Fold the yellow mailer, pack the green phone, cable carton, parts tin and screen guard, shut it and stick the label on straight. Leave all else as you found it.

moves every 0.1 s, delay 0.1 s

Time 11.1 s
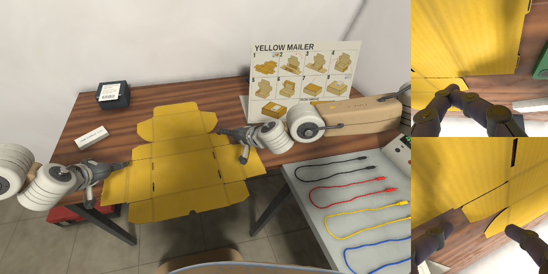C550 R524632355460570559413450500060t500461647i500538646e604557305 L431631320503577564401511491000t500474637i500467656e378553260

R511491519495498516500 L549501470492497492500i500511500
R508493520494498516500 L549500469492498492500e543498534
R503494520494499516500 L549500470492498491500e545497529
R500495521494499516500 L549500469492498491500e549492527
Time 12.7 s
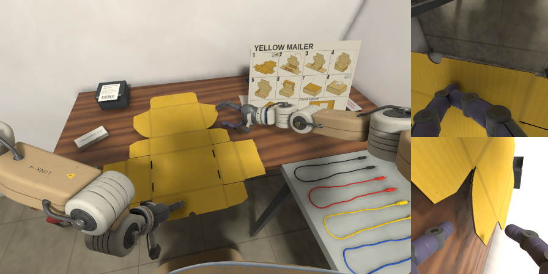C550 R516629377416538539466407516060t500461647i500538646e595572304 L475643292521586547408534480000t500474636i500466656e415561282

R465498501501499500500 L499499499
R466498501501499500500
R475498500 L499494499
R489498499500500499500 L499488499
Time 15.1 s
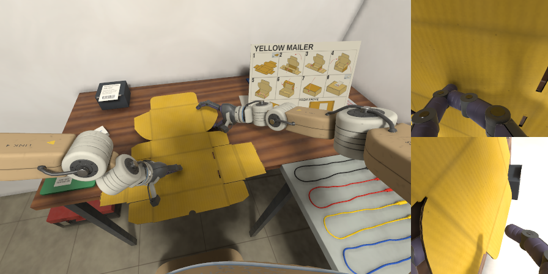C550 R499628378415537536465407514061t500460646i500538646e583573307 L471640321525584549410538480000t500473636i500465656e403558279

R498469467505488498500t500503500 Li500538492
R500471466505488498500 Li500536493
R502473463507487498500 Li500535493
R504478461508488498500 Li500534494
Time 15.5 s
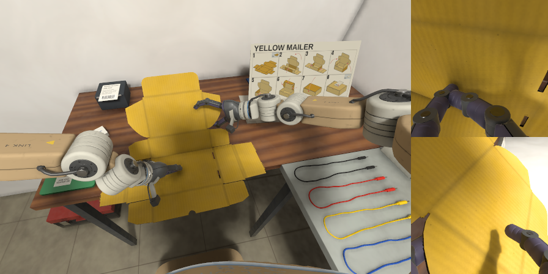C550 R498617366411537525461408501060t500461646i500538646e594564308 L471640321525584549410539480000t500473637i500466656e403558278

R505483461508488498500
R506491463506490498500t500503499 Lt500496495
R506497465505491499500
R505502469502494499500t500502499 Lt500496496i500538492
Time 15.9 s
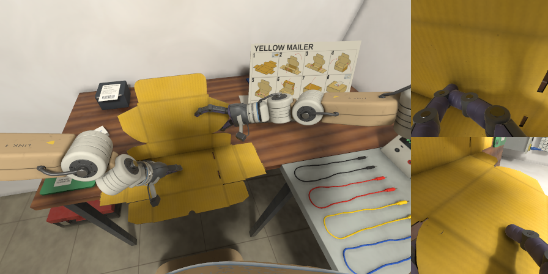C550 R501610350408537515461410483062t500460646i500539646e604558305 L471640320525584549410539480000t500473636i500465656e403558278

R504507473499496499500t500506500i500492500e508498496 Li500533494
R504510476t500507499i500490499 Li500531495
R504512478 Lt500495496
R509505492494504498500t500504499i500491499
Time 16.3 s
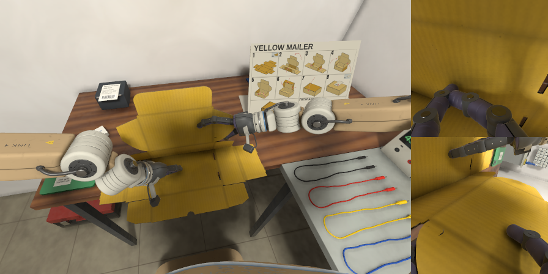C550 R503611340407536510462410476061t500462646i500540646e608557303 L471640320525584549410539481000t500474636i500466656e403558279

R518495512492509498500t500499500i500496500 Li500533494
R532491525490514497500t500496500i500501500 Li500532495
R544495527490517497500t500495500i500503500
R548499518490517497500t500496500i500504500 Lt500496497
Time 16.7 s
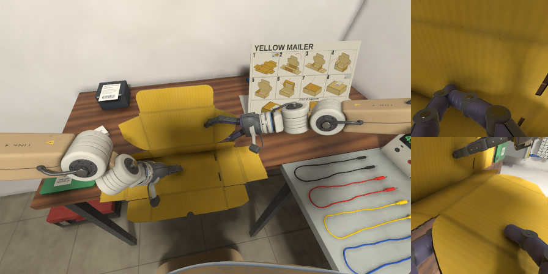C550 R510611343409539515459410486059t500462646i500538646e613556300 L472640320526584548410539481000t500473636i500464656e403558279

R547503503491515498500 Li500534494
R535503480493509498500i500501500e527492474 Li500532494
R522503458496503498500e525492473
R513505447497499498500
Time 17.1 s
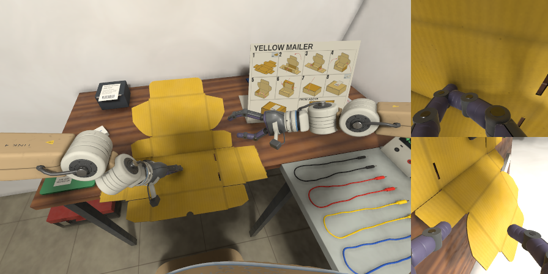C550 R528612345415544528455411506066t500458646i500541646e624553291 L471640320525584548410538481000t500473636i500465656e403558279

R512509444497497499500
R513516445497497499500 Lt500496497
R514521448498497499500
R510526451498497499500
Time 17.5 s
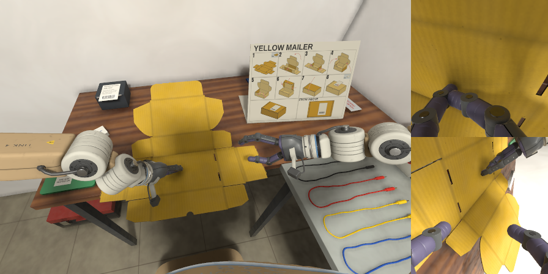C550 R534616323415547525453412508066t500458646i500541646e633553279 L471640321525584548410538481000t500473636i500464656e403558279

R505529453498497499500
R496534455497497499500
R486536460497497499500
R476530471498497499500e483524521
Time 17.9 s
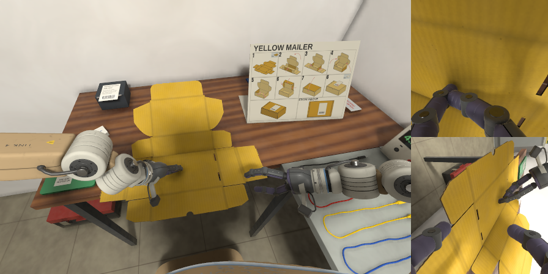C550 R537627306415549521452413509066t500458646i500541646e635556274 L471640321525584548410538481000t500472636i500464656e403558279

R470519484
R467509495500498499500t500501500
R466503501
R467500505500499500500
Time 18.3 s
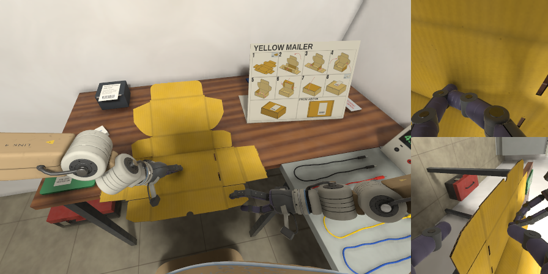C550 R525638295415550516451413509066t500458646i500541646e627566282 L471640321525584548410538481000t500472636i500464656e403558279

R467499505
R470492504500499500500
R476482502 Lt500496498
R483470506501499500500e494486513
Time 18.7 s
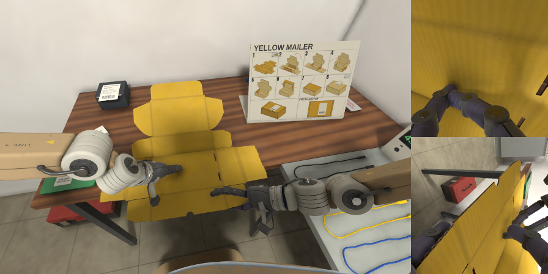C550 R513638297415550514451413509066t500458646i500541646e619571290 L471640321525584548410538481000t500472636i500464656e403558279

R489462511501498500500 Lt500496497i500532494
R492461519
R491466527500498500500t500505501
R490476533500498500500t500507501 Li500532495
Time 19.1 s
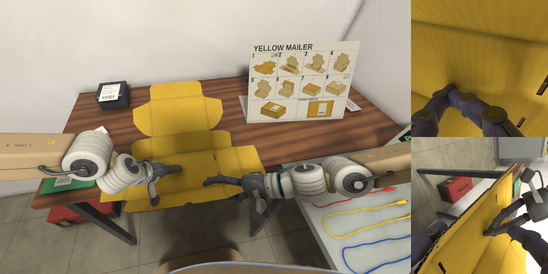C550 R508625301415550514450414508070t500454646i500541646e618564294 L471640321525584549410538481000t500472637i500464656e403558279

R490485536501498500500t500509501
R491493535t500511500 Lt500497496
R493500529501499500500t500507500i500502501
R499499509i500502500e497498503
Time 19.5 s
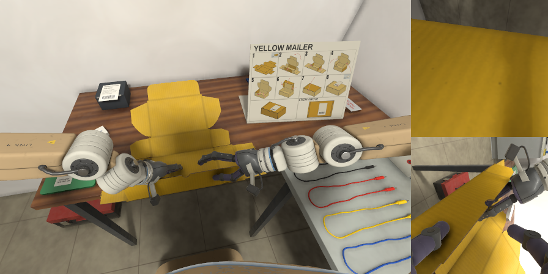C550 R505620313415551511450414508067t500457647i500541646e614559299 L471640322524584549410538480000t500472636i500464656e403558279

R506495487502499500500i500502500e506496496 Lt500496496
R512497472t500502500 Lt500495496
R518503467502499500500t500500499 Lt500496497
R527510472501499500500
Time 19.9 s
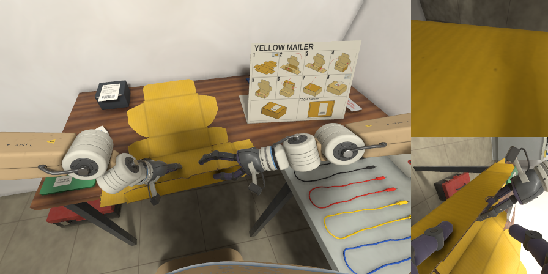C550 R507619310415551510449414507066t500461647i500543646e617557297 L471640321524583550410538479000t500472636i500464656e403558279

R536514481500498499500t500497499
R543512492t500497500
R546506500500499499500t500497500
R546501504500499499500
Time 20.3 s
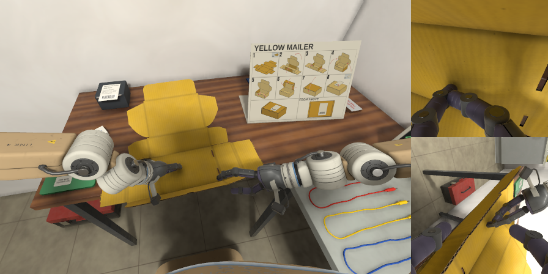C550 R521624302415552509448415505068t500458646i500543646e627558286 L471640322524583550410538479000t500472636i500464656e403558279

R546500505500498499500
R535500509506492499500
R521501515515485498500
R510502520521480498500e492496516 Lt500496497
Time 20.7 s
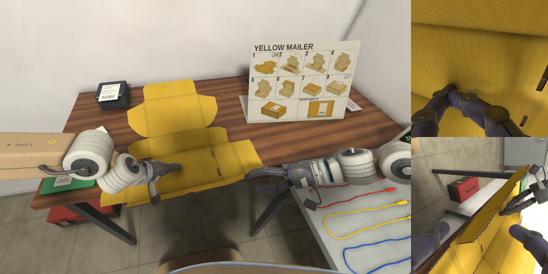C550 R539625305415553507447415500070t500457646i500543646e635552275 L470640322524583550410538479000t500472636i500464656e403558279

R507502520522478498500
R506502520523478498500
R504503519523479498500
R501504519523479498500
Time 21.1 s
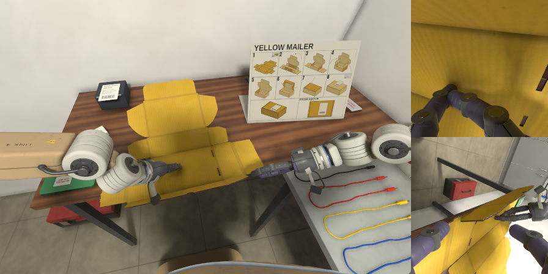C550 R543626313416554498452422460070t500457646i500543646e632551280 L471640321524583550410538479000t500472636i500464656e403558279

R499505519522479498500
R496505519522479498500
R494506519523478497500
R493507518522479497500
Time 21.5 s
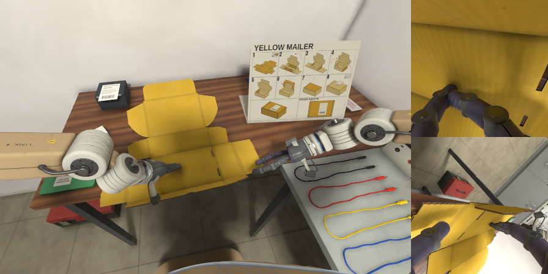C550 R543629321418557490468442425070t500457646i500543646e625551289 L471640321524583550410538479000t500472636i500464656e403558279

R493507518522479498500 Lt500497496
R493507518522479498500
R492507518523479498500
R492507518523479498500e477501516
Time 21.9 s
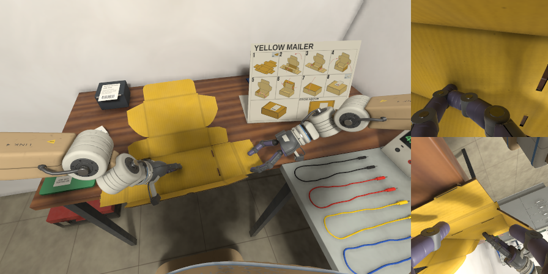C550 R541633329424563485494470405070t500457646i500543646e616550298 L471640321524583550410538479000t500473636i500464656e403558279

R492507517522479498500e478504513 Lt500496497
R494505512517485498500e483501511
Re492499505
hold
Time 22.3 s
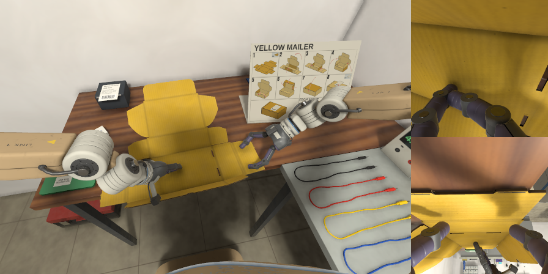C550 R538636336429569484521498402070t500457646i500543646e608550304 L471640321524583550410538479000t500473636i500464656e403558278

R500499499500500500500
hold
hold
hold
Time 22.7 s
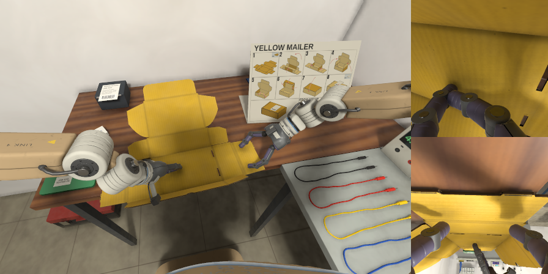C550 R538636336430569484522500403070t500457646i500543646e607550304 L471640321524583550410538479000t500473636i500464656e403558278

hold
Rt500498500i500501500
Rt500487501i500513501
Rt500465496i500534496
Rt500452486i500548488 Lt500496497
Rt500459482i500546481
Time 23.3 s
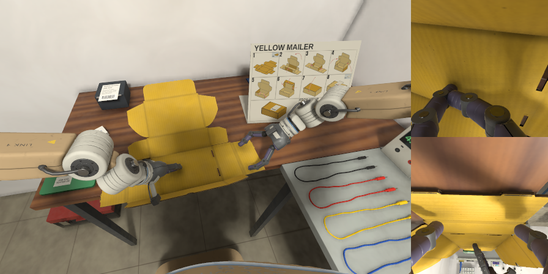C550 R538636336430569484522500403096t500442646i500556647e607550304 L471640321524583550410538479000t500473636i500464656e403558278

Rt500475485i500530484
Rt500488491
hold
Rt500495495
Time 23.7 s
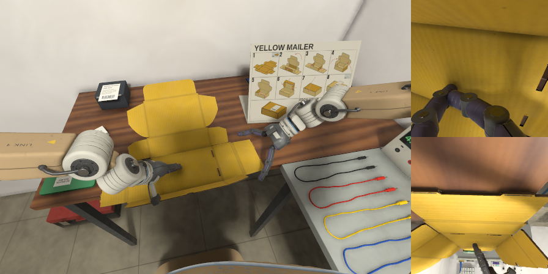C550 R538636336430569484522500403126t500405633i500600630e607550304 L471640321524583550410538479000t500472636i500464656e403558278

Rt500498497 Lt500496497i500532494
R496500499
R486504501500498500500t500499499
R476508502500497500500
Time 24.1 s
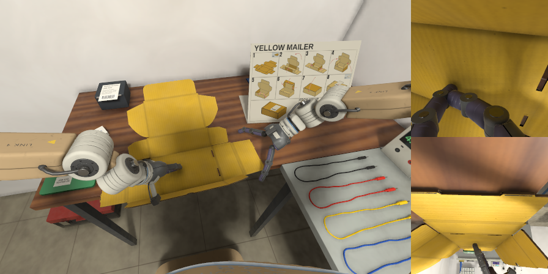C550 R537636336430569484522500403126t500399627i500602629e607550304 L471640321524583550410538479000t500472636i500465656e403558278

R470507500 Li500532495
R469504495
R469502492
R469502491 Lt500497496i500532495
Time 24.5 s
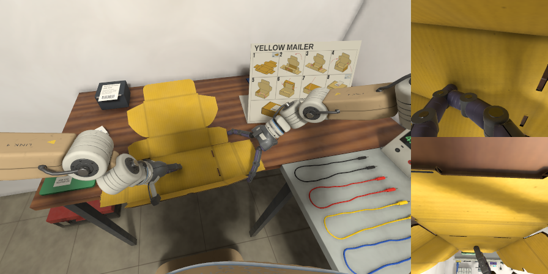C550 R528639337430569482525500403126t500399626i500602629e600554308 L471640321524583550410538479000t500472636i500464656e403558278

R469501491
R468500491 L499512492
R471499492
R479497493t500508507i500490505
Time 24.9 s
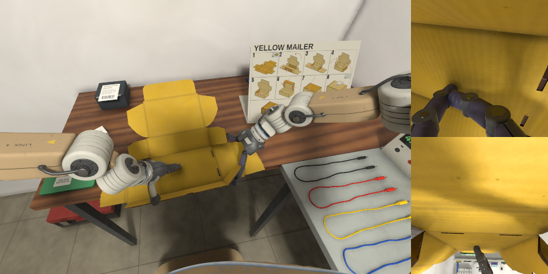C550 R515641333430569482525500403126t500398626i500602629e594556309 L471640321524583550410538479000t500473636i500465656e403558278

R487494494t500512510i500487508
R494492496t500512510i500487509 Lt500496497
R495491497t500514511i500503499
R495493496500499501500t500503501i500498501
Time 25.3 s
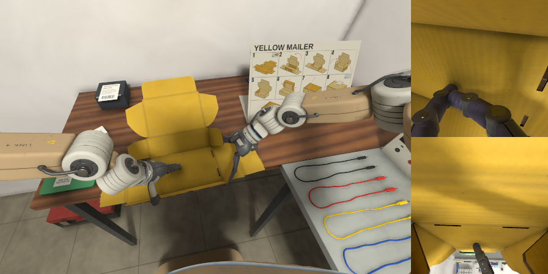C550 R510640332430569482524500403126t500404631i500595633e592556310 L470640321524583550410538479000t500473636i500465656e403558278

R495494496499499503500t500505502i500489506
R496496496499498503500t500509504i500476512
R497496498500499503500t500513507i500474512
R497496499500499503500t500513507i500478510
